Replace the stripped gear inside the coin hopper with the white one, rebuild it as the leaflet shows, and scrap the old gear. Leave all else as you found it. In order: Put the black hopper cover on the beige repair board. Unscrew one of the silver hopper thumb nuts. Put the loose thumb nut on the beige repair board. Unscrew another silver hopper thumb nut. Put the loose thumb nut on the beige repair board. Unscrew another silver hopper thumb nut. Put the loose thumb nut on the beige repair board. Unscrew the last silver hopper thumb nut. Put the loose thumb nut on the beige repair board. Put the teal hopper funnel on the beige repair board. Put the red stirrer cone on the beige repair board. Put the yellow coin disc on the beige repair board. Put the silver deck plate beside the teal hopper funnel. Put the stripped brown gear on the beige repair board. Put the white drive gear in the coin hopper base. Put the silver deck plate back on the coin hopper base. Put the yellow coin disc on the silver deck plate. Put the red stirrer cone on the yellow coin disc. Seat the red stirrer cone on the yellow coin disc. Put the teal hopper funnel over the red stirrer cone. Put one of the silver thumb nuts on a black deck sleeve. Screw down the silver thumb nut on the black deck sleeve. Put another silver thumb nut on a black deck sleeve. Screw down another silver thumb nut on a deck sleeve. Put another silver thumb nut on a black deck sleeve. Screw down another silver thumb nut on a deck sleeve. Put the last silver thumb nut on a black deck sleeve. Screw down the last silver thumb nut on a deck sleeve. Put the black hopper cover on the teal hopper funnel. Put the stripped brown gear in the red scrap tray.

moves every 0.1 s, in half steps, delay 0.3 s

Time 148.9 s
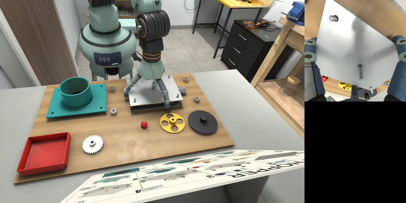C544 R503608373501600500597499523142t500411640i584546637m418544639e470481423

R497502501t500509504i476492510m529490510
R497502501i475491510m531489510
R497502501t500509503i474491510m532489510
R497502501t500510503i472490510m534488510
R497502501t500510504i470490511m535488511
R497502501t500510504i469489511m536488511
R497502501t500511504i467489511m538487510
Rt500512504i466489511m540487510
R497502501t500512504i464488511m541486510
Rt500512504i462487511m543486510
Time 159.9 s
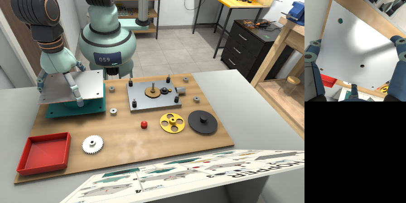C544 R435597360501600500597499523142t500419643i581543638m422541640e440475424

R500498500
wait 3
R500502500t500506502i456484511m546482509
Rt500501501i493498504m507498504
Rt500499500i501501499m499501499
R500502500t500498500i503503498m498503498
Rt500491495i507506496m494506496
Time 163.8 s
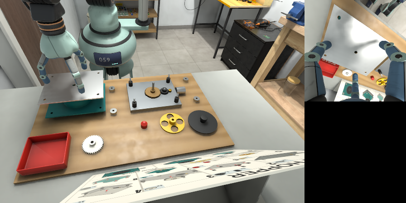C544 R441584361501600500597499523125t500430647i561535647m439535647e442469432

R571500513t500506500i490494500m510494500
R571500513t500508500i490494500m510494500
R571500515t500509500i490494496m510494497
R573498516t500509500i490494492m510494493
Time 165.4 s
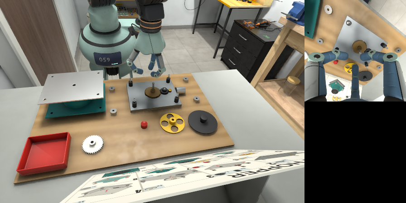C544 R503585373500600500597500522030t500474633i519510633m481511633e464472433

R499500502
hold
R498510499
R497536501
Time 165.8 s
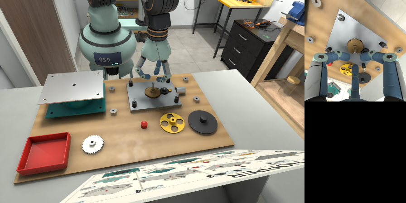C544 R507590374500600500597500523027t500478633i518511633m482511633e467474431

R497558501
R499568502
R499562502
R499544502
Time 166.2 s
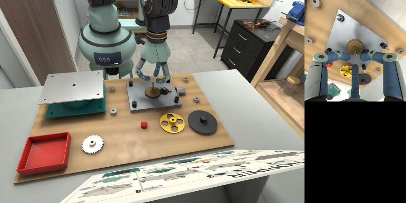C544 R506596374500600501597500523027t500479633i518511633m482511633e468477428

R500524500
R500508500
hold
hold
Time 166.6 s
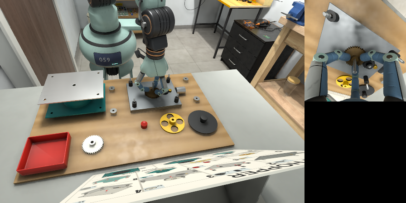C544 R506607374500600501597500523027t500479633i518511633m482511633e471481424

Rt500505500i496498500m505497500
hold
Rt500504500i496497500
Rt500504500i496497500m505497500
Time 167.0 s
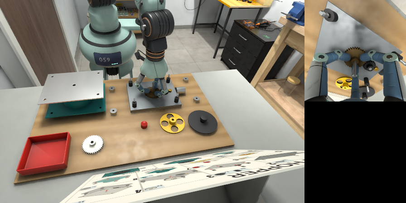C544 R506607374500600500597500523026t500479633i518510632m482510633e471481424

Rt500504500i496497500
R500502500t500499500i496498500m500500499
Rt500501498i498499498m503498497
Rt500503497i496498496m506497496
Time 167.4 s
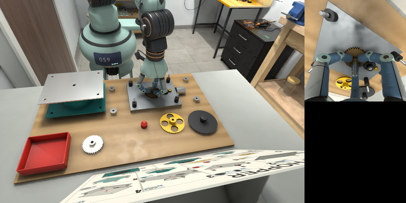C544 R506607374500600500597500523014t500485633i513507633m487507634e471481424

Rt500503498i497499497m505497497
Rt500502499i498499499m504498498
hold
hold
R500486500
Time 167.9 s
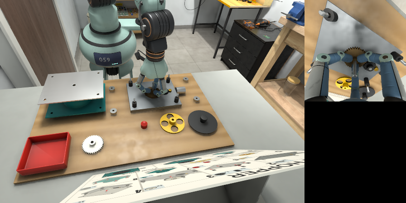C544 R506608374500600500597500523014t500484632i512507632m487507632e471481424

R500466500
R499436502
R497412501
R498396499i497499498
R495392490
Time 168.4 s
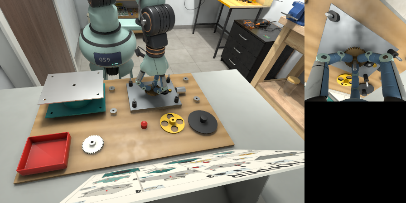C544 R506600374500600500597500522014t500484632i513507632m487507633e469478427

R480420451i496498498m504497498
R464460412t500503498i496498497m504497497
R456488391
R454500386
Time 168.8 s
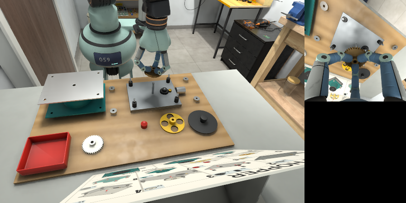C544 R504579370500600500597500523014t500484632i513507632m487507633e464472434

R455504388t500503499i496498498
R456510391
R459532396
R465558408
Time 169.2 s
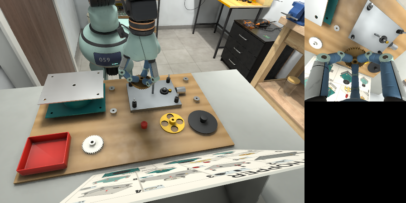C544 R495578349500600501597499523013t500484632i512507632m487507632e463478424

R473586430
R480604451
R490608472
R498598487
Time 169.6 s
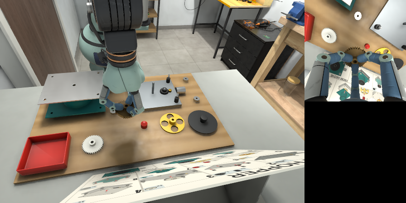C544 R486589327501600502597499523013t500484632i512507632m487507632e462498405

R499572496
R500544500t500502499i497498498m503498498
R500520500t500501499i499499499m501499499
Rt500499500i501501500m499501500
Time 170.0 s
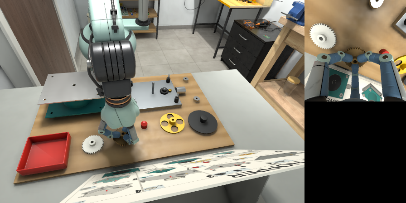C544 R485609323500600501597499523013t500484632i512507632m487507632e463510398

Rt500497500i503502500m497502500
Rt500495500i504503500m496502500
Rm496502500
Rt500496500
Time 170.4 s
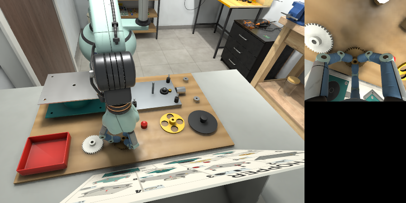C544 R485612323500600501597499523015t500484632i513507632m486508632e463511398

hold
Ri501500500
hold
hold
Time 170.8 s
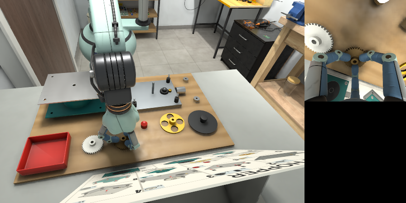C544 R485612323500600500597499523025t500478632i517509632m483510632e463511398

R500478500t500501500
R496454501
R472440495i501501500
R444442490500502500500t500500501
R419464484i501501501
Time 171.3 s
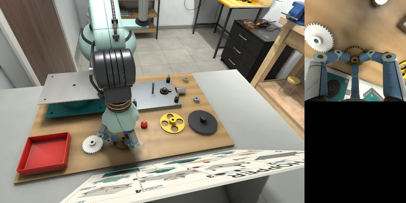C544 R485607323500600500597499523025t500479632i517509632m482510632e463508399

R411492483
R430514487m499501500
R458524492500502500500
R480518496
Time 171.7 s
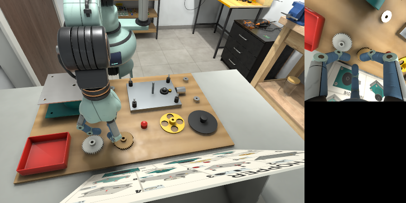C544 R469599320501600500598499522026t500479633i518510633m482510632e455504399

hold
hold
hold
R500524500
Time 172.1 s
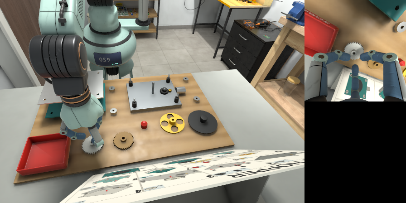C544 R463603319501600500598499521027t500479633i518510633m481511632e452506398

R498546499499500502500
R497544497
R499528497
R498514499
hold
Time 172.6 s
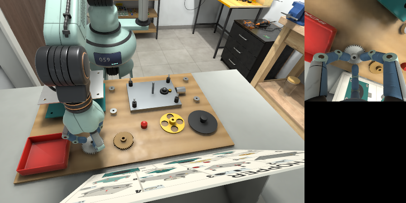C544 R463610318500600500598500521027t500479633i518510633m481511632e452509396

hold
Rt500505500i495498500m504498501
hold
Rt500505500i495497500m504498500
Rt500504500i495497500m505497500
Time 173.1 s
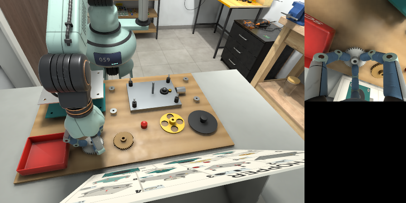C544 R463611318500600500598500521026t500479633i518510633m481511632e452510396

Rt500504500i495497500m505497500
Rt500500499i499499499m501499499
Rt500501498i497498497m503498497
Rt500503497i495497495m505497495
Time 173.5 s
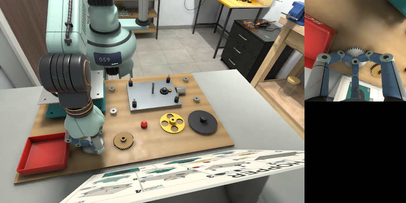C544 R463611318500600500598500521015t500485633i513507633m486508633e452510396

Rt500503498i495498497m505498497
hold
Ri496498498m504498498
hold
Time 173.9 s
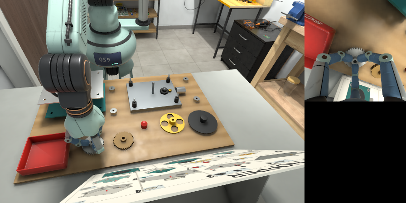C544 R463611318500600500598500521013t500485632i512506632m487507632e452510396

hold
R500486500
R501468503
R508440509
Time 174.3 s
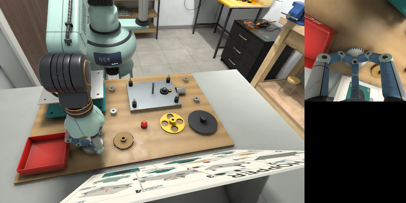C544 R463611318500600500598500521013t500485632i512507632m487507632e452510396

R516420520
R534414545
R551428568
R565454585
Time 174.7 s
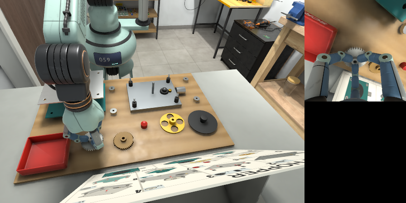C544 R463605319500600500598500521013t500485632i512507632m487507632e452506398

R572480593
R574494596
R575498597
R575500597
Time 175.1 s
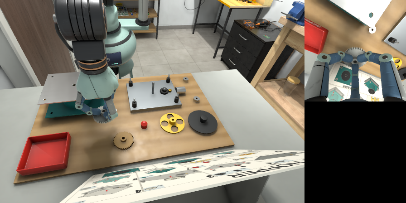C544 R476589335500600499598500521013t500485632i512507632m487507632e457486413

R574500596
R574502596503498499500
R569504590
R552516566
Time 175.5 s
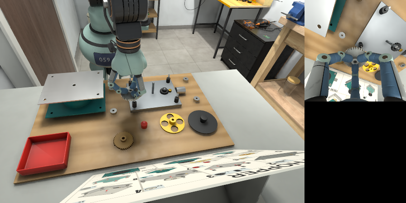C544 R492589356499600499598501521013t500485632i512507632m487507632e463477425

R532526538
R513520517
hold
hold
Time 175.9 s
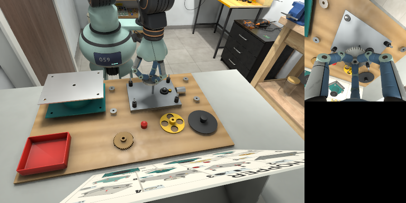C544 R505591373500600500598501522013t500485632i512507632m487507632e467475431

hold
hold
R501502498
R499504497500502500500
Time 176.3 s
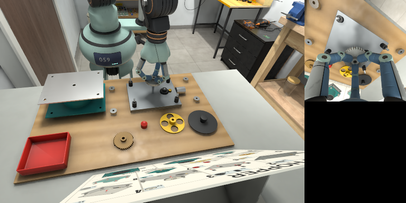C544 R506593375500600500598500522013t500485632i512507632m487507632e467475430

R499506497
R500508500
R500510500
R500512500
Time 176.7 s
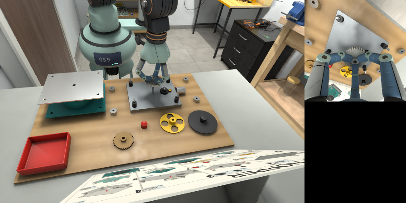C544 R506593374500600500598500521013t500485632i512507632m487507632e467475430

R500512500
R500512500
R500512500
R500512500
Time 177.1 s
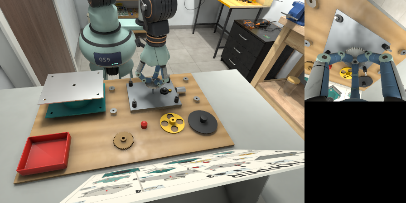C544 R506595374500600500598500521013t500485632i512507632m487507632e468476429

R500510500
R500510500
R500512500
R500512500t500502499m504497497
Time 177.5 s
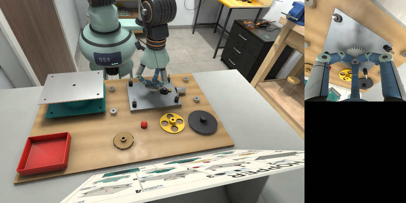C544 R506598374500600500598500521013t500485632i512506632m487507632e469477428

R500512500
R500512500
R500512500
R501510498
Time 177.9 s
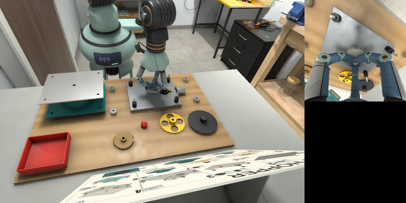C544 R506601374500600500598500521013t500485632i512506632m487507632e469478427

R501510498
R500512500
R500512500
R500512500t500501499i497499498m502498498
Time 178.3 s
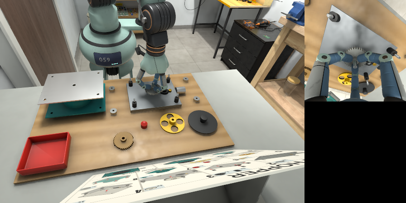C544 R506603374500600500598500521013t500485632i512506632m487507632e470480426

R500510500
R500512500
R501512498m502499499
R501510498
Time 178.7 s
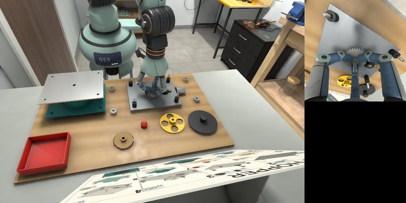C544 R506606374500600500598500521014t500484632i512506632m486507632e471481425

R500506500
Rm503499498
Rt500502499i496498498
Rm504498498
